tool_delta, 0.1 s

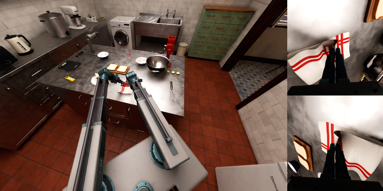R -124 652 673, -13 82 55, -15 53 -83, 3. L -213 651 688, 34 82 46, 15 -53 83, 3. Camera 708, 0 78 63, 100 0 0

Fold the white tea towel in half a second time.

R511482527484498503498 L505517528514502495497
